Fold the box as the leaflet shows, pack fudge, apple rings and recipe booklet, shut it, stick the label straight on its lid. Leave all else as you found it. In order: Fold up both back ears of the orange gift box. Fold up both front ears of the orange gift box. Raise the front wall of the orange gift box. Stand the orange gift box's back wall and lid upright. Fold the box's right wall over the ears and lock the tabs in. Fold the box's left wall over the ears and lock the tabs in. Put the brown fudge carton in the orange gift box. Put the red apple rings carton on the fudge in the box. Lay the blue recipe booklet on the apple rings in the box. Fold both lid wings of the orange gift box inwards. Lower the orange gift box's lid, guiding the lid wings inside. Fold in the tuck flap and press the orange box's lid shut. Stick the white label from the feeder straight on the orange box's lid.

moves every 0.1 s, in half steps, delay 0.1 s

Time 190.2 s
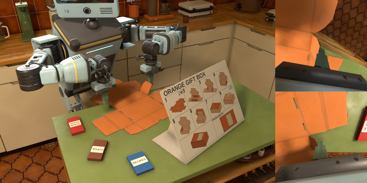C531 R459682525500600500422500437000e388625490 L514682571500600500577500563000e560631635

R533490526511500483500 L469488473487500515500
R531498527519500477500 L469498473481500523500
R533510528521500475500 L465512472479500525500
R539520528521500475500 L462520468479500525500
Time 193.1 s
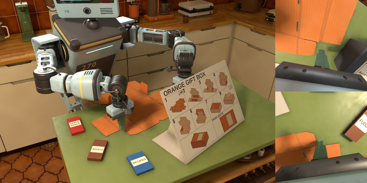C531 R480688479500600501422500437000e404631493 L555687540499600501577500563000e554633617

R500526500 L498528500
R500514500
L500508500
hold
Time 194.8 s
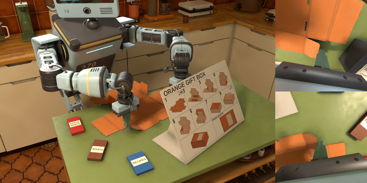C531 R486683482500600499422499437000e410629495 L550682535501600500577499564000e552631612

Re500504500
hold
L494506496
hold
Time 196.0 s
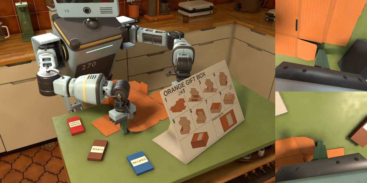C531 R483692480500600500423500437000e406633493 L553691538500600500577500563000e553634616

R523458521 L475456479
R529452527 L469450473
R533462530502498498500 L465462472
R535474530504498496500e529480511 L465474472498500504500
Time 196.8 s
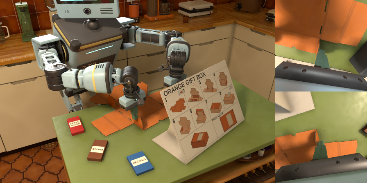C531 R495681490508599506423510436000e414628497 L540679527492599494577510563000e549631607

R539518530521500475500e492534496 L462520468479500525500
R535534528521500477500 L465534472481500523500
R529538523517500479500 L473538477483500521500
R521538517509500488500 L479538483489500513500
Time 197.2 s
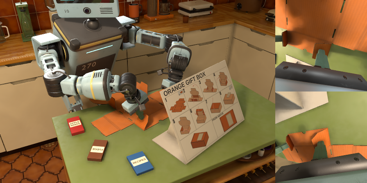C531 R503686496525594521427533440000e413635496 L533684521475594479573533560000e550638609

R515536513 L485538487
R508524508 L492524492
hold
hold
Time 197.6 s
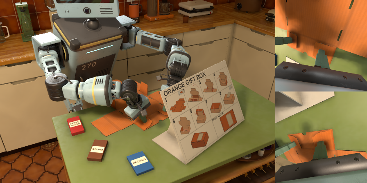C531 R506692498529593523429537441000e413641496 L530690519471593476572537558000e550643609

hold
R500488502500496498540 L498490500502500498534
R496470508496488496540 L498470500504500496500
R491446518490468490540 L504442502508500492500
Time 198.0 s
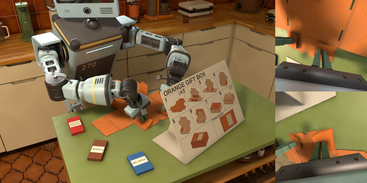C531 R506690499529593524430538439013e413640496 L530688519472593477572536559015e549642609

R490432533483448485540e486466493 L510418506513500485500
R488436549477430479529e484468493 L527410511521500475500
R487456561473416477500e490484496 L543424514528500467500
R495482562471410473500e496500498 L547474512525500469500
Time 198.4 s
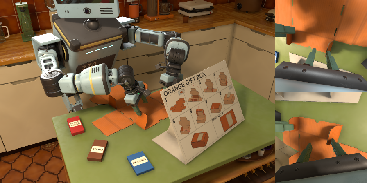C531 R503677507530592523468533411064e410635495 L534672521486598489576518562034e547631605

R503506562471410473500e506514502 L541530510517500477500
R511528562471410475500e514524505 L526558507512500489500
R517536559473412475500e516522507 L510550502
R512550545479430481500 L500544500
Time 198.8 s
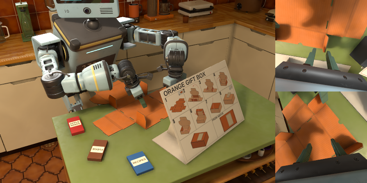C531 R504678519531592524529515405064e411637495 L541675522500600500577500563034e543627599

R507552530485454487500 L500534500
R505546516494478492500 L500520500
R502540504
R500534500500500500500
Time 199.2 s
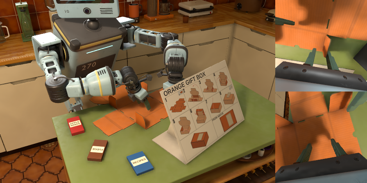C531 R506688527532591525563500423064e413643496 L541683522500600500578500563034e543631599

R500532500
R500528500
R500534500
R500536500
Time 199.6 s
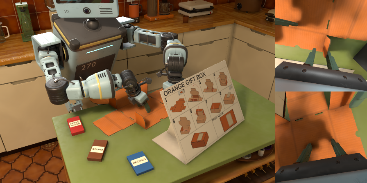C531 R506693527533591525563499423064e413645496 L541683523500600500578500563034e543631600

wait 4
R500536500
L504502496
L506502496
hold
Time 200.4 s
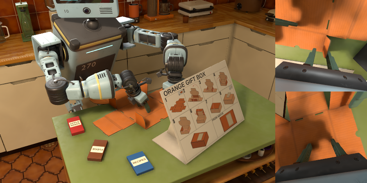C531 R506693527533591526563499423064e412646496 L541683523500600500578500563034e543631599

hold
hold
L504502504500498500500
L506502510500496500500
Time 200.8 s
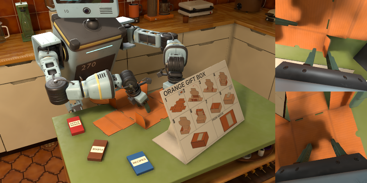C531 R506693527533591526563499423064e412646496 L541683523500600500578500563034e543631599

L509502512500496500500
L509502512500496500500
hold
hold
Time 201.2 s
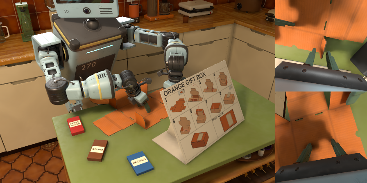C531 R506693527533591526563499423064e412646496 L542683526500600500576500565034e545631602

hold
hold
L504504498500500500492
hold
L504502498500500500492
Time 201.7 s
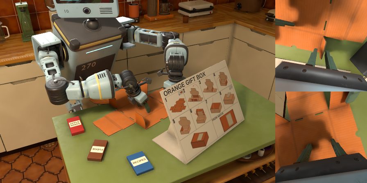C531 R506693527533591526563499423064e412646496 L542683526500600500576500565026e545631602

L502502498
L502502498500500500492
hold
L504502498502500500496
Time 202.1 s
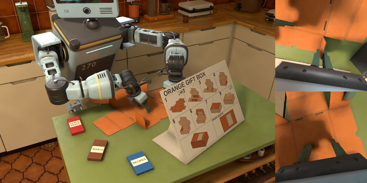C531 R506693527533591526563499423064e412646496 L542683526501600499576500565010e545631603

hold
L502502500500500500497
L498496504
L495490512498500500500
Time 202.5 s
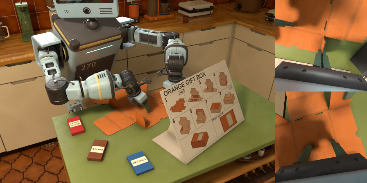C531 R506693527533591526563499423064e412646496 L542683525501600499576500565002e545631603

L485482523498500498500
L475478531500500496500
L468480538500500498500
L462486544500502498500e520482537
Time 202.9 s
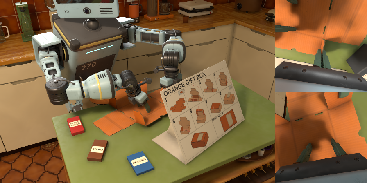C531 R506693527533591526564499423064e412646496 L538680530505600495574500567003e549630608

L458496546500504498500
L458508546500504498500
L460520542502504500500
L464530538502504500500
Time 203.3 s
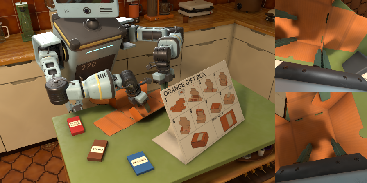C531 R506693527533591526565499424064e413646496 L531679539509599489574501567003e553628616

L471538529
L479544523504502502500
L489548513
L496550504
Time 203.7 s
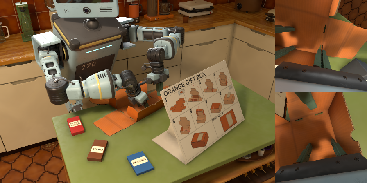C531 R506693527533591526565499424064e413646497 L526683544511599487575500566003e555629620

L502542496
hold
hold
L510528492
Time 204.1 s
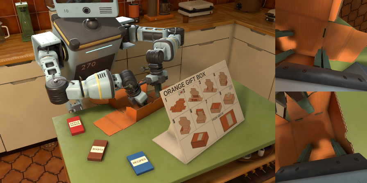C531 R506693527533591526564499423064e413646497 L525685545510599488575500566002e555631620

L510526492502502502532
L510516492
L506494492
L500462498502500502500
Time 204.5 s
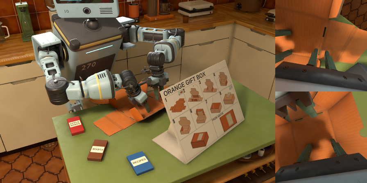C531 R506693527533591526564499423064e412646496 L526687544510599489575500566031e555632619

L496450502504496504500
L494430508506482508500
L491414516506460510500
L485432529504430510500e498458508
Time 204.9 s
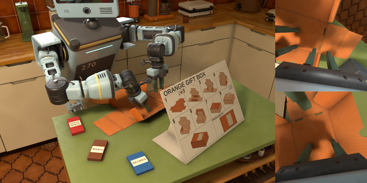C531 R506693527533591526564499423064e412646496 L525676546507599492571500570034e555627619

L484462537504406510500e503460518
L484484539502394508500e503470524
L482492537502392506500e505476526
L480502537502394506500
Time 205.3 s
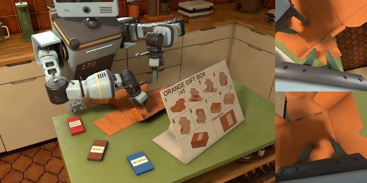C531 R506693527533591526564499423064e412645497 L520665555504600498505502600034e555618623

L480500533500396504500
L477502529500396504500
L475506525502396504500e501486512
L473508523502396502500e498482508
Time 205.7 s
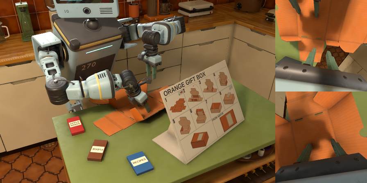C531 R506693527533591526564499423064e413646496 L515665563501600500432501574034e556616627

L471508521500398500500e498482508
L469510519500398500500e496484502
L469512519500396502500e496482504
L469512519500400502500
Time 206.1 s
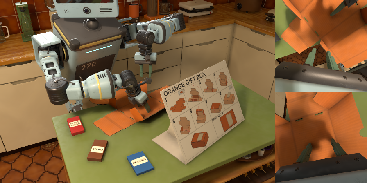C531 R506693527533591526564499423064e412646496 L508667568501600500400501506034e556612628

L475520517502404500500
L484534509502412500500
L492548502500432500500
L498554500500462502500
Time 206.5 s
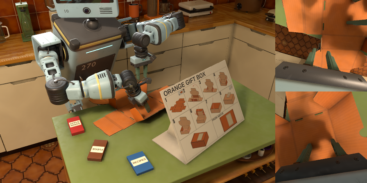C531 R506693527533591526564499423064e413646496 L503671571501600500415501447034e555610628

L502554500500486502500e502520492
L504546498500496500500
L502532496
L502516498
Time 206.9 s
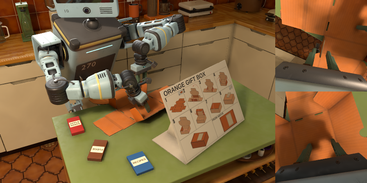C531 R506693527533591526564499423064e412646497 L502681572500600500426500433034e555614626

hold
L504502498
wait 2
L504502496502500500492
hold
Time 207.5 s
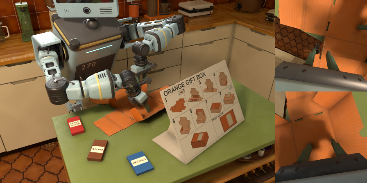C531 R506693527533591526564499423064e412646497 L502683572500600499426500433034e556615626

L502502498500500500492
L502502498500500500492
L504502498500500502492
L504502496500500502492
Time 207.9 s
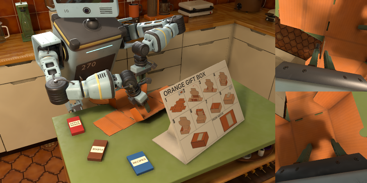C531 R506693527533591526564499423064e412646497 L502683572501600500426500433018e555615626

L502502498500500500494
L502502498500500500496
L504502498500500500497
L504502498
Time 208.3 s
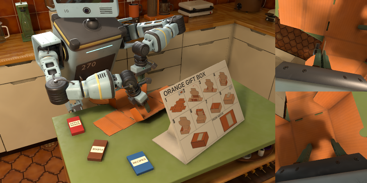C531 R506693527533591526564499423064e412646497 L502683572500600500426500433003e556615626

L506500498
L510496492502500500497
L515488485504500502500
L525480475504500504500
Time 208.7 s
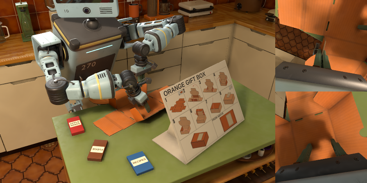C531 R506693527533591526564499423064e412646497 L502683571500600500425500433002e556615626

L532474464504498504500
L538476454502498502500
L542484448502496502500
L546496446500496502500
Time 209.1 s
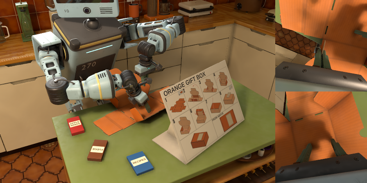C531 R507693527534591526563499422064e413646496 L507680567495600507424500435003e555616625

L546508446500494502500
L544520450502494500500e493508478
L538530454502496500500e493514476
L530538465502496500500e495518480
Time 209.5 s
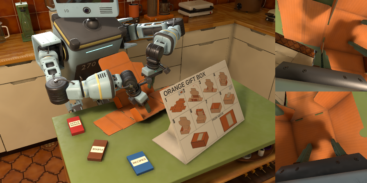C531 R507693527534591526563499422064e413646497 L515679558490599511425500434003e554618621

L523542473500496500500e497522486
L513544483500498498500e500520492
L506546492e500516494
L500540498
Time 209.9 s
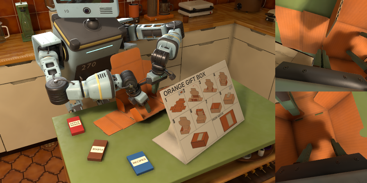C531 R507693527534591526563499422064e412646496 L519684553488598513425500434003e553621617

hold
hold
hold
R502516506498496504491
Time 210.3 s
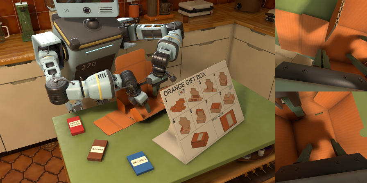C531 R507693527534590526563499422064e412646497 L520686552489599512426500433002e553621616

R507494512496494506500
R498468500492494510500
R481440479489496513500e504446496
R462420462485498519500e496430494
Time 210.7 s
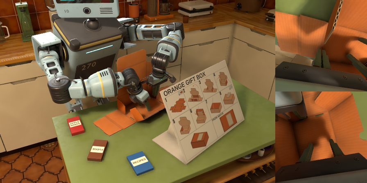C531 R507690527529593524565500424055e415643497 L520687552488598513426500433002e553622616

R456412454485500525500e500428500
R463410440491498530500e514430509
R473424431500496534500
R489454430504496534500
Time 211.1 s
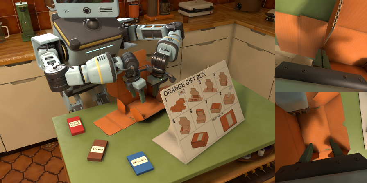C531 R499672517512598515565504424055e416628497 L519687552489599513426500433002e553622617

R501486432505498530500
R505504434505498526500
R505508444505498520500
R506512460503498516500
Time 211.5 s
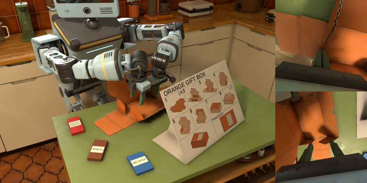C531 R497666502490598519564521426055e427623504 L520687552488598513426500433002e553622616

R505510478
R502506492
L498514504
hold
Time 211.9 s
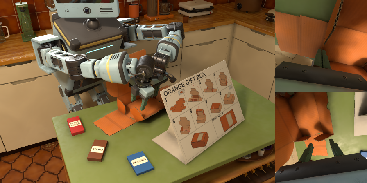C531 R498667497483596520563527427055e434624509 L520687552488598513426500433002e553622616

hold
hold
R502502500
hold
hold
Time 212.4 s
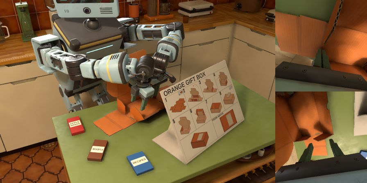C531 R498667497483596520563526427055e434624509 L520687552488598513426500433002e553622617

hold
R502510502
R504518502500498502500
R506526502
R506530504500496500500
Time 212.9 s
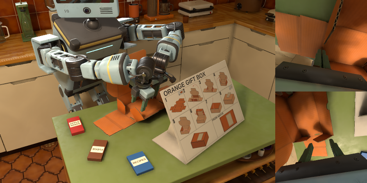C531 R498669497482596520563527427055e435625510 L520687552488598513426500433002e553622617

R502530504
R498526504
R490516510492500492500
R483504517483500487500e436492453
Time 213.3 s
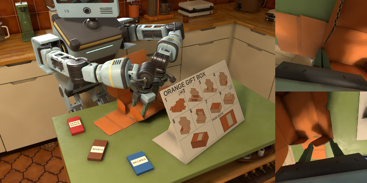C531 R499675498482596520564527428055e435628509 L520687552488598513426500433002e553622617

R477496523485502487500e438486459
R475494529492502490500
R475498529
R473504529498498500500
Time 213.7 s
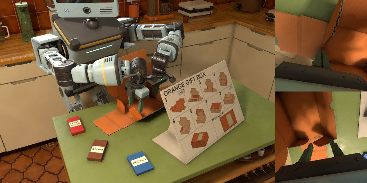C531 R494674502491599510566513426055e422626501 L519687552489598513426500433002e553622617

R473510529496498498500
R473518529492500492500
R473526527489500488500
R475532525492500492500
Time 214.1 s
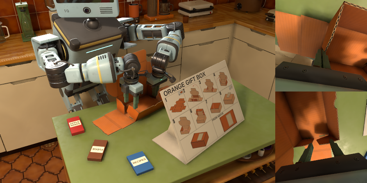C531 R489674509496600504567506426055e415626497 L519687552488598513426500433002e553622617

R481536521496500498500e478506491
R490536510e492506496
R498534500e498514498
R502532496e504518500
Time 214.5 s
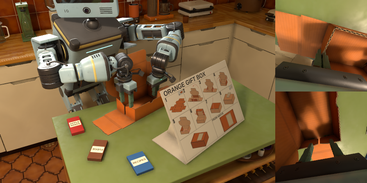C531 R485677513502600498567497426054e409626495 L519687552489599513426500433002e553622617

hold
hold
R504530494504500504509 L500504502500500500540
R506528492 L500494502500500500540
